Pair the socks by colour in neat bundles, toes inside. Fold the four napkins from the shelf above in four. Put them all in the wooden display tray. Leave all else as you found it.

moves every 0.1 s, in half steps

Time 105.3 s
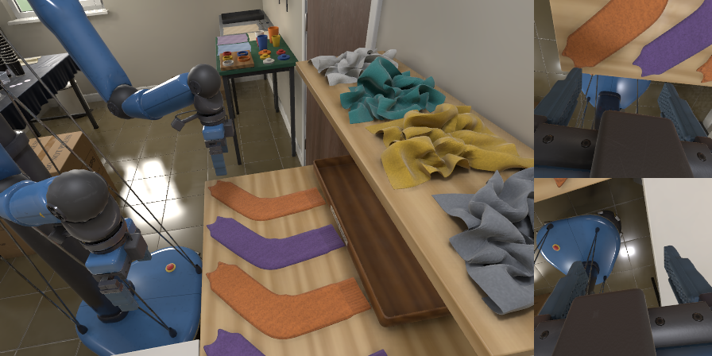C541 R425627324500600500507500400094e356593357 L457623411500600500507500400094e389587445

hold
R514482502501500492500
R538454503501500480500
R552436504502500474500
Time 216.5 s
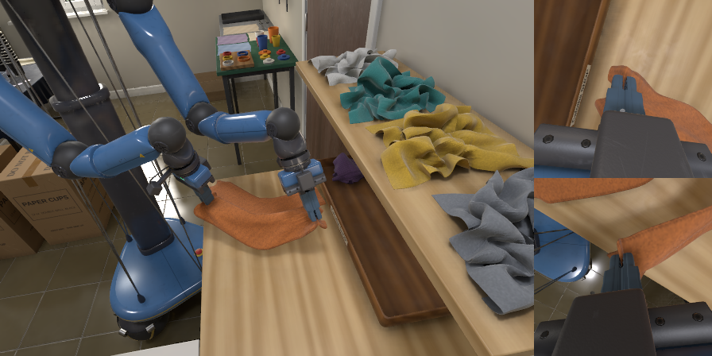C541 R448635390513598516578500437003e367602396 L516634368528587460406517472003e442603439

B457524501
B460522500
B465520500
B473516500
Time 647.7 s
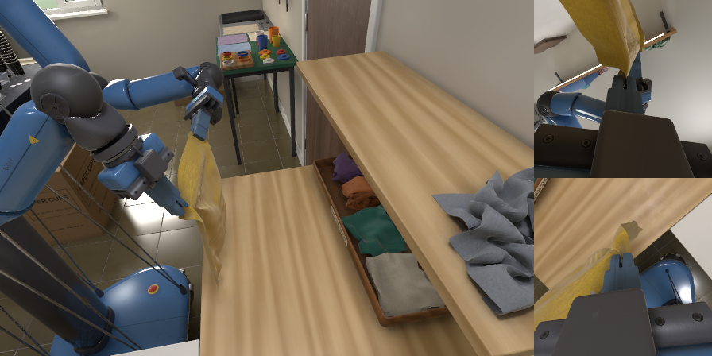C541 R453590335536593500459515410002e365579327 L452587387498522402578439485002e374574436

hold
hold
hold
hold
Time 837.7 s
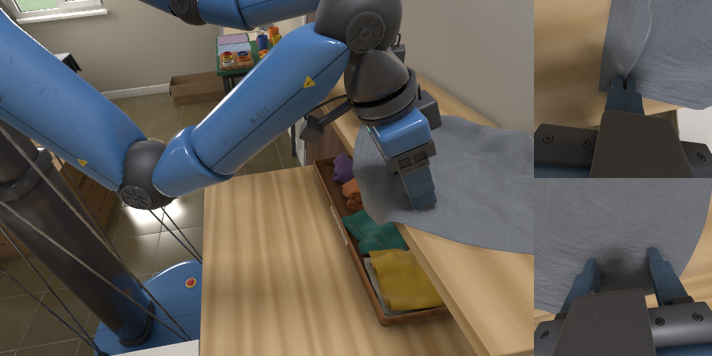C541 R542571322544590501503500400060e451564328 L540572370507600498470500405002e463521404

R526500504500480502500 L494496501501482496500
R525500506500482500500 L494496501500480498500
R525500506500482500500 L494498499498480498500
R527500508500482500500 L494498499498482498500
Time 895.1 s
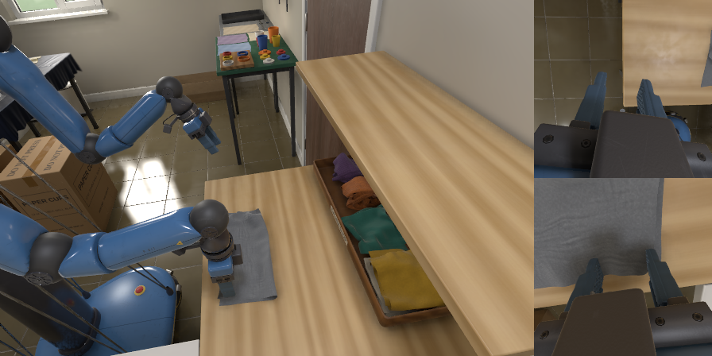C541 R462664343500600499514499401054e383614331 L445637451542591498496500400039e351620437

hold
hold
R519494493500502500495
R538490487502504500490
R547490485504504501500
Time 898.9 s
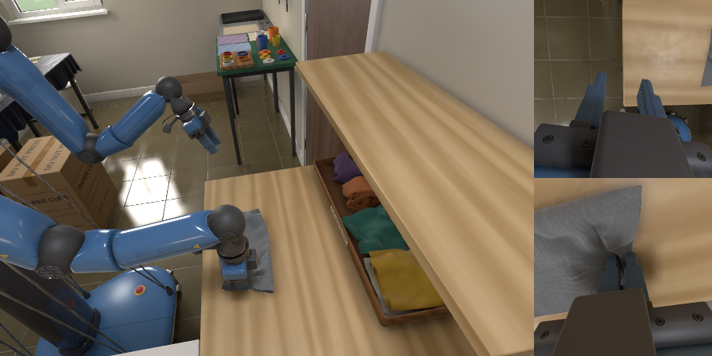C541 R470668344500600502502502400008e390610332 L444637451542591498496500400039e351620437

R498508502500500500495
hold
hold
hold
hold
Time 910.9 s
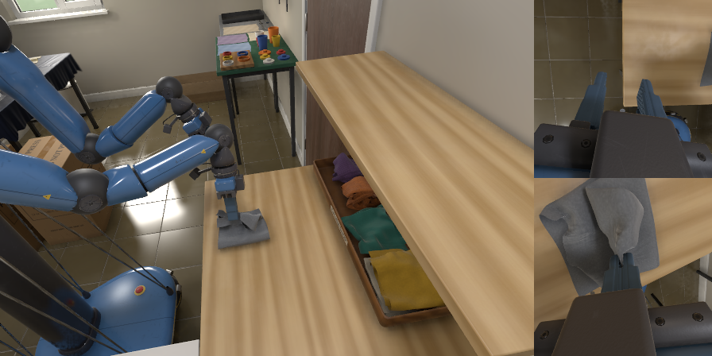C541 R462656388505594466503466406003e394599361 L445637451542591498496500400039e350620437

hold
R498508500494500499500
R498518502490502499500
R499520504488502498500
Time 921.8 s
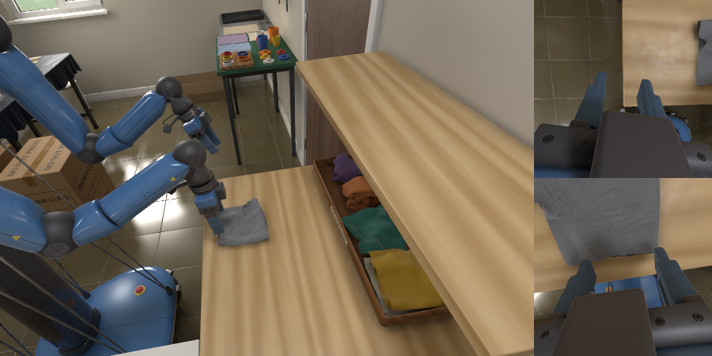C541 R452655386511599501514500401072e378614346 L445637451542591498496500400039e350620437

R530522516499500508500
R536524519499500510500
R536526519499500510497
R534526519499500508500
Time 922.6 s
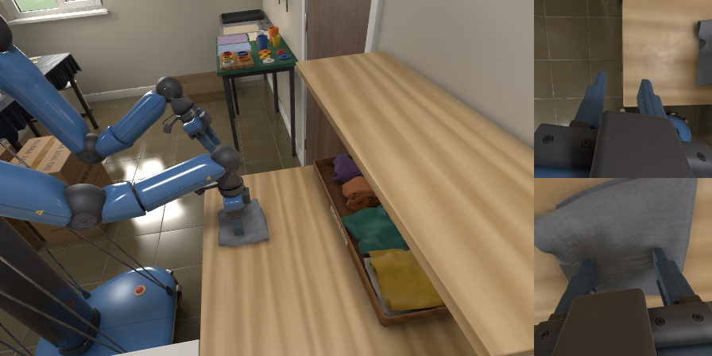C541 R464666392500600499514499401069e394602353 L445637451542591498496500400039e350620437

R500508500
R498504500
R498506500
R495506495 L500500500
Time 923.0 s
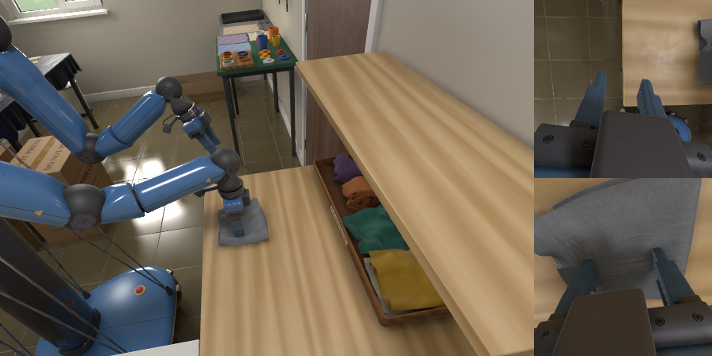C541 R464667392500600500514500401069e394602353 L444637451542591498496500400039e350620437

R490506488
R483506479
R477506474
R476506472
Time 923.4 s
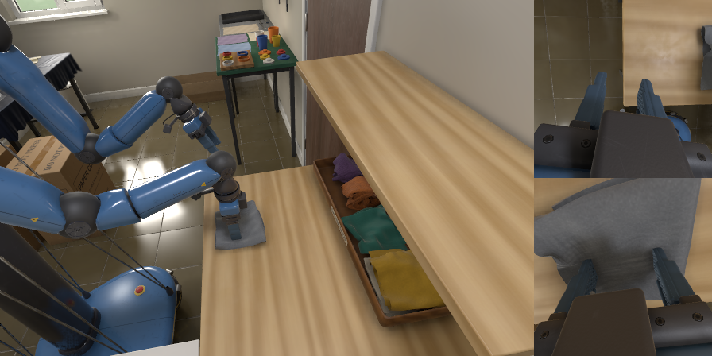C541 R462667389501600500514500401069e390606351 L445637451542591498496500400039e350620437

R476504472
R476504472
R477506474
R475506474
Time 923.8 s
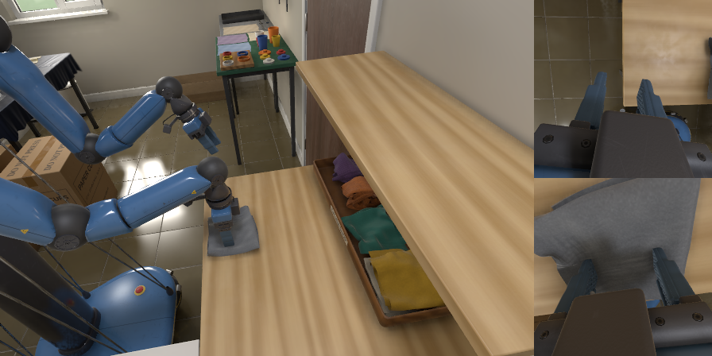C541 R457667383501600500514500401069e385610347 L444637451542591498496500400039e350620437

R475506474
R476506472
R476504472
R475504474
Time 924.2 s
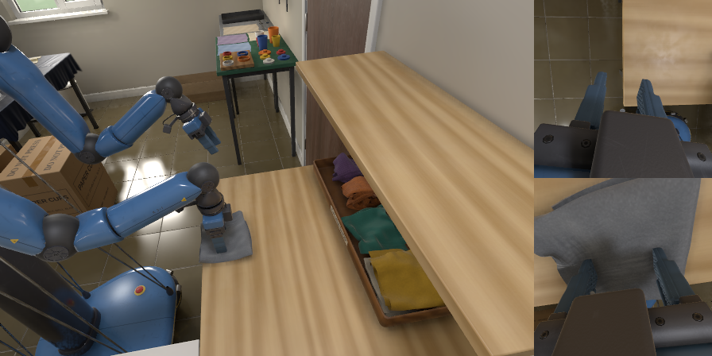C541 R452667378501600500513500401069e380614343 L444637451542591498496500400039e350620437

R475506474
R476504472
R477504474
R483504481
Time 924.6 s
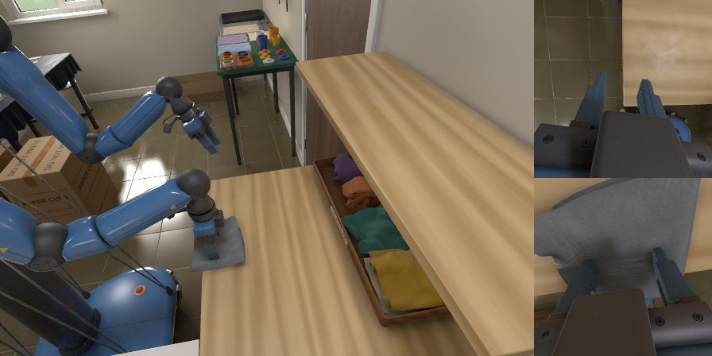C541 R447667373501600500514500401069e374616340 L444637451542591498496500400039e350620437

R490506486
R493506491
R493502491
R493486493498500498500
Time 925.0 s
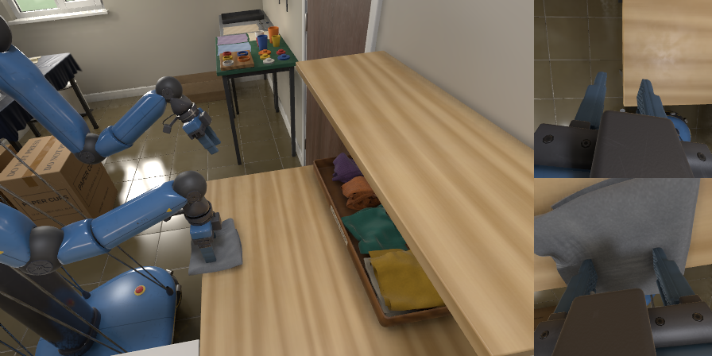C541 R446667371500600500513500401069e373617338 L444637451542591498496500400039e350620437

R497470495501500492500
R492460499502500486500
R486458498503502480500
R482460497503504478500
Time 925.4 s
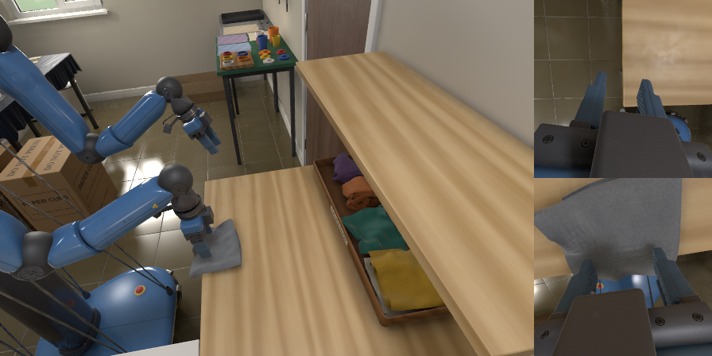C541 R444659371511599502513500401069e367619336 L445637451542591498496500400039e350620437

R484464498503506480500
R492478499502504488500
hold
hold
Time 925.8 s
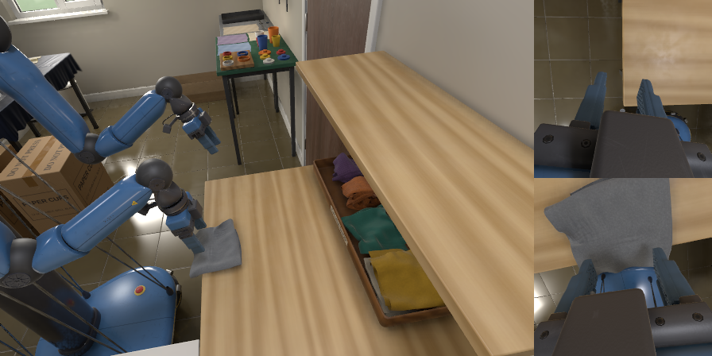C541 R442654370520598503510501401069e362621334 L444637451542591498496500400039e350620437

hold
hold
R496498497497490490500
R492498497495480479500
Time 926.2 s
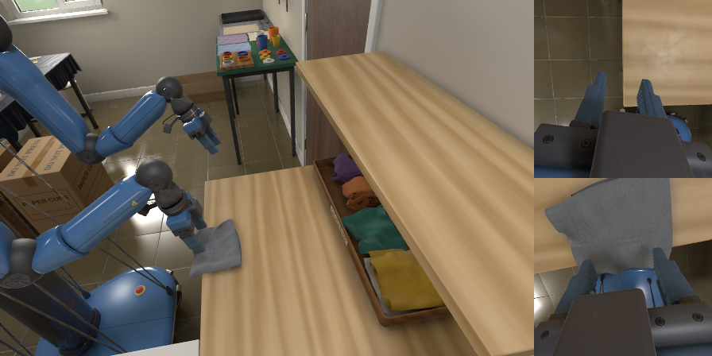C541 R442654370523597503513499401069e360621334 L445637451542591498496500400039e350620437

R490496499493478477500
R492496499493478477500
R492496499493478477500
R492496499493478477500
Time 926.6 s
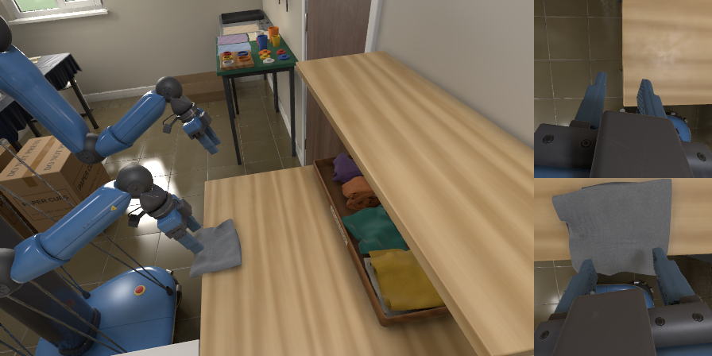C541 R440654370540592503529490405069e350622329 L444637451542591498496500400039e350620437

R492496499495478477500
R492496499495478477500
R492496499493478477500
R492496499493478477500
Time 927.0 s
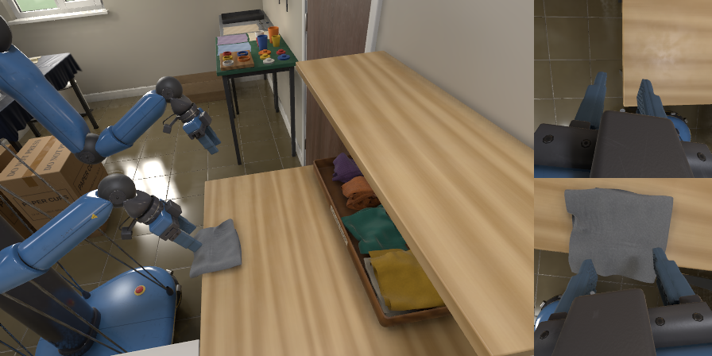C541 R438653370555584507542480412069e341623323 L445637451542591498496500400039e350620437

R490496501495478479500
R490494501495478479500
R492494499493480477500
R492496501493480477500
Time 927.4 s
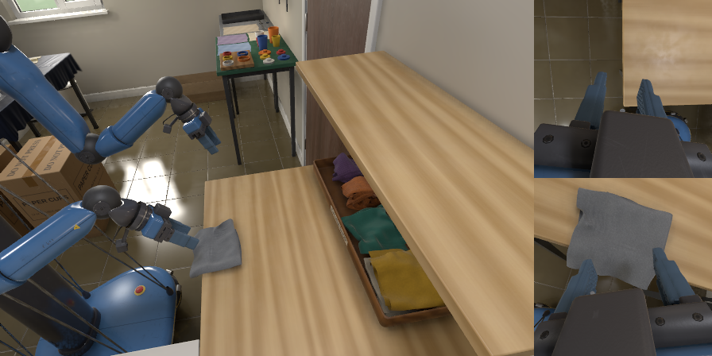C541 R436652370566574513552467421069e332622317 L445637451542591498496500400039e350620437

R490496501495478477500
R490496501495478477503
R492502499489482476500
R492512497483488475504
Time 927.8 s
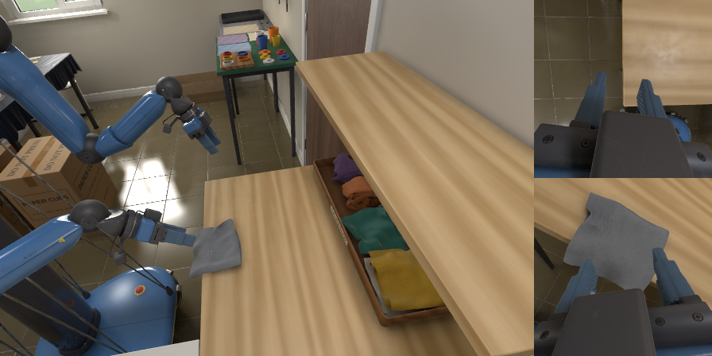C541 R434651370576562520556453432069e324620312 L444637451542591498496500400039e350620437

R494514499481490477500
R494514499481490477506
R494514497481490475500
R492514497481490475500
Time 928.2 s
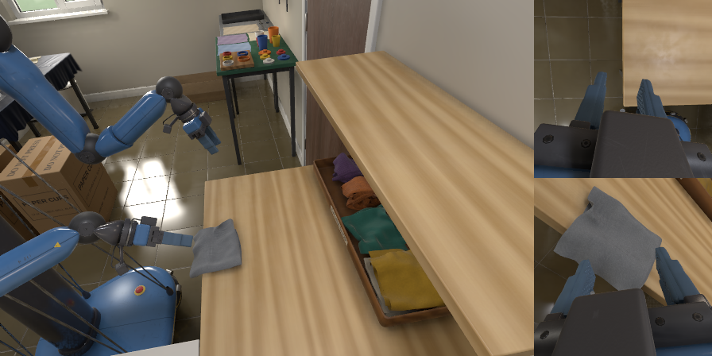C541 R433655369585550518551434445075e322618307 L445637451542591498496500400039e350620437

R494514499481488475500
R494514499479488477504
R492514499479490477500
R492512499481490475500
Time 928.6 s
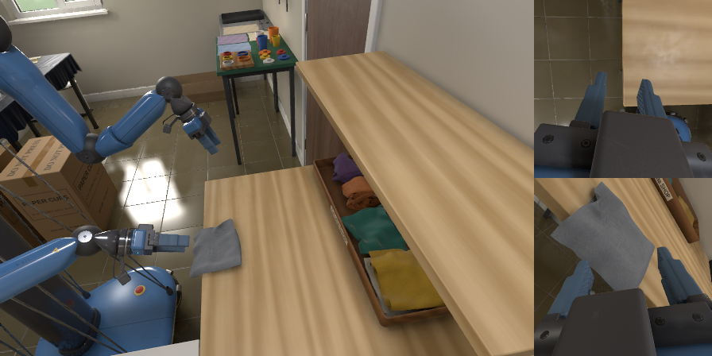C541 R432657369590538519543420459079e322617304 L444637451542591498496500400039e350620437

R492512499481490475500
R492512499481490475503
R494512499481490475500
R494512501481488475500
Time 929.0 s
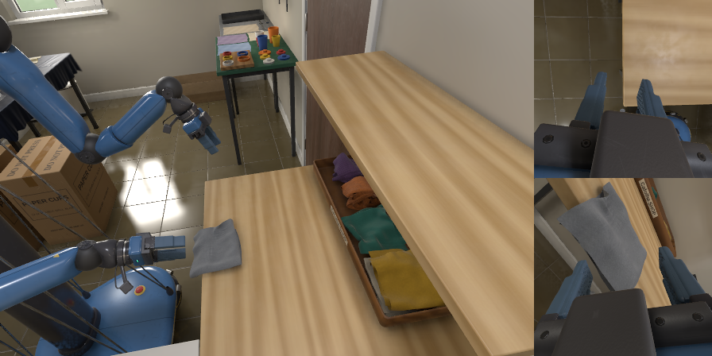C541 R430661369595522522527407476082e322617303 L445637451542591498496500400039e350620437

R492512501479488475500
R492514501479490475500
R494520499483494475500
R496526499488498474503
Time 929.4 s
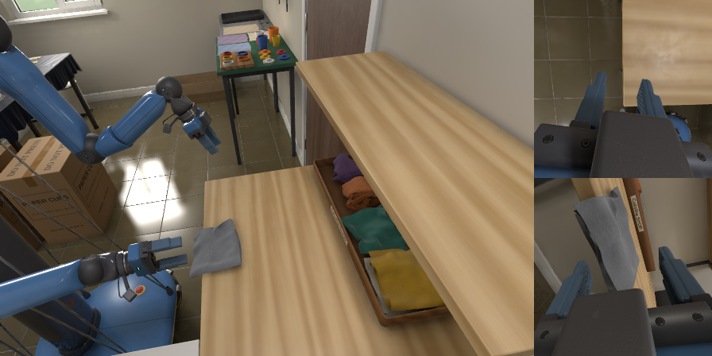C541 R428665369596507527510401491082e323618305 L444637451542591498496500400039e350620437

R498528500490500474500
R498526502489500476500
R498516502494500485500
hold
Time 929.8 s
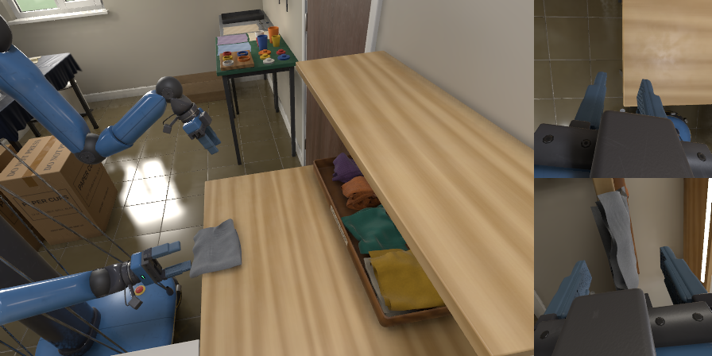C541 R427670369596493527494400498085e329620311 L445637451542591498496500400039e350620437

hold
hold
hold
hold
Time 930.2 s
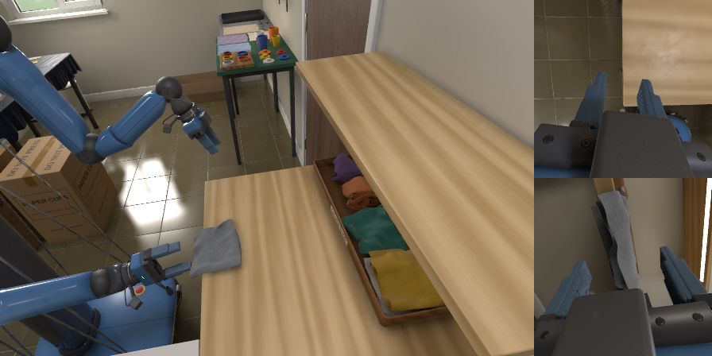C541 R427670369596493527493400498085e330620311 L444637451542591498496500400039e350620437

R526498504
R548496507
R552496505
R546496507
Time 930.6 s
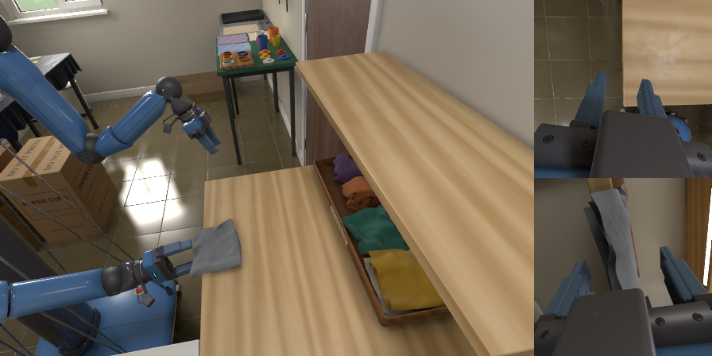C541 R437670370596493527493400498085e332622316 L445637451542591498496500400039e350620437

R534494505
R524492503
R510488501
R498486500
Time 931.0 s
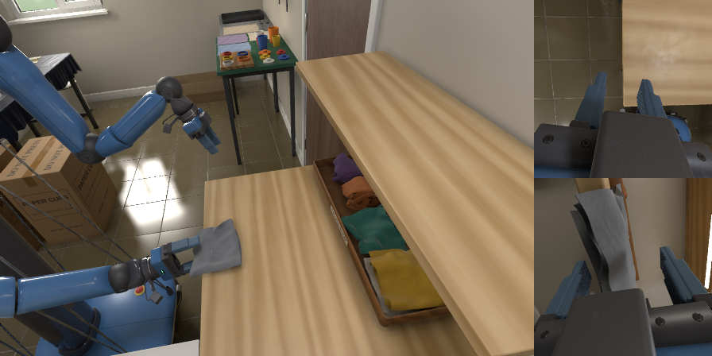C541 R441668371596493527493400498085e334622318 L445637451542591498496500400039e350620437

R488486498
R482484497
R480482497
R484480498
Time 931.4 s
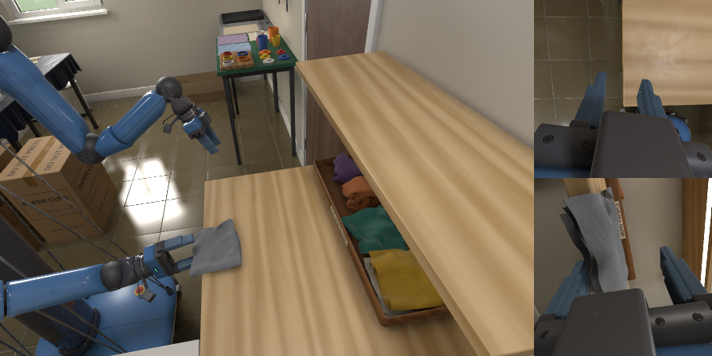C541 R437664370596493527493400498085e330621315 L445637451542591498496500400039e350620437

R486478498
R486476498
R488476498
R492478499
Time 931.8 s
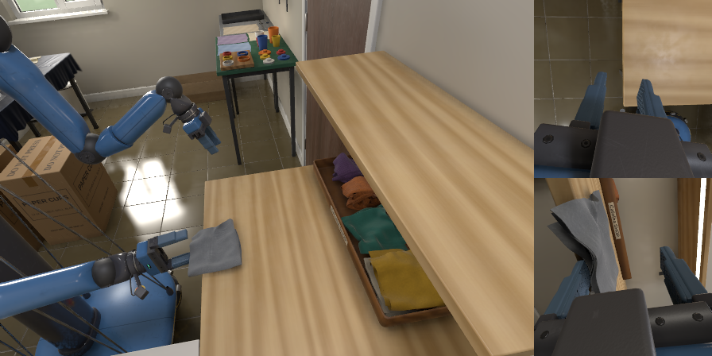C541 R435659370596493527493400498085e327620311 L445637451542591498496500400039e350620437

R496488499
hold
hold
hold
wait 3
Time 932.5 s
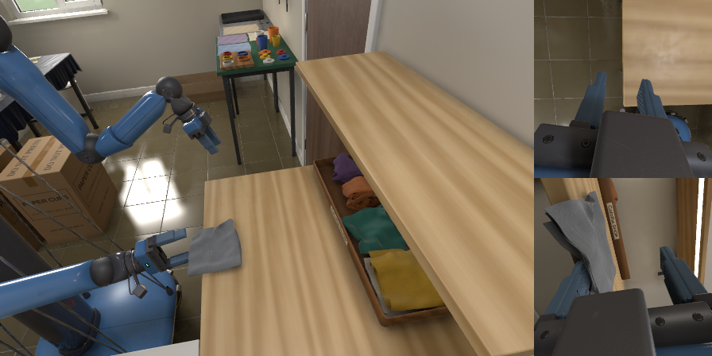C541 R434658370596493527493400498085e326620310 L445637451542591498496500400039e350620437

R504508501500500500481
R506516501500500500463
R508518501
R508518501500500500460
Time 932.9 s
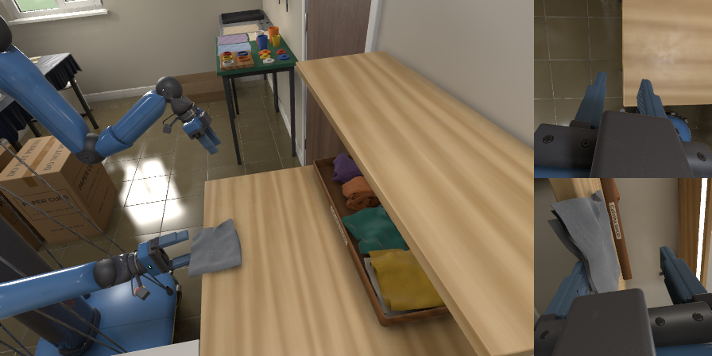C541 R435660370596493527493400498085e328620312 L445637451542591498496500400039e350620437

R508518501500500500460
R508518501500500500460
R506518501500500500460
R504518501500500500460
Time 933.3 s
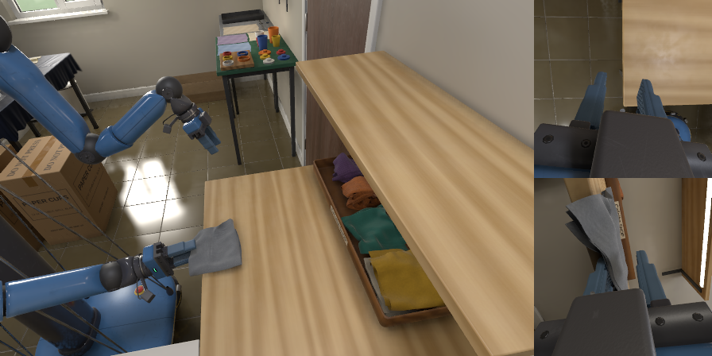C541 R437665370596493527493400498025e330621315 L445637451542591498496500400039e350620437

R502516500
R500514500
hold
hold
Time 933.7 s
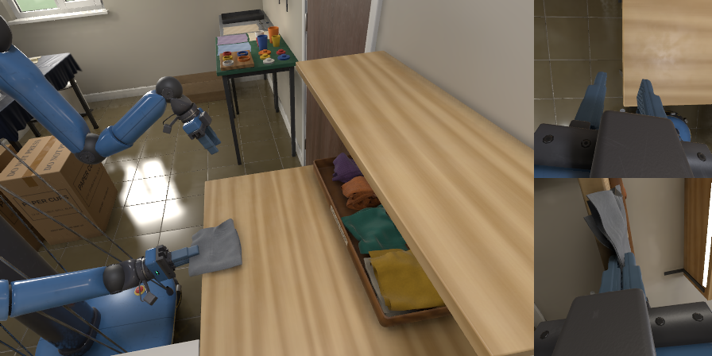C541 R438668370596493527493400498006e332622316 L445637451542591498496500400039e350620437

hold
R506484499497500506500
R510468497496500512500
R510462497496500514500
